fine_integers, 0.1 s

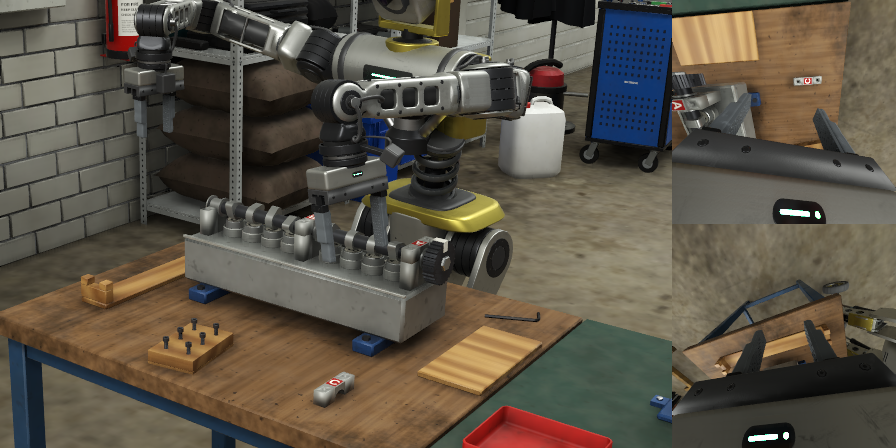R 390 -349 226, 0 0 -100, -100 0 0, 54. L 588 335 210, -2 18 -98, 99 -16 -5, 88. Base. Camera 1742 1293 738, -72 -62 -31, -66 75 4
39042,-34903,22603,22190,-22197,9,5442,58823,33526,21037,-22783,-19242,-1497,8764,0,0,0

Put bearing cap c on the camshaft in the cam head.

39049,-34908,22573,22188,-22198,0,5442,60187,35432,20833,-20174,-21873,-1949,8764,-3,1,2
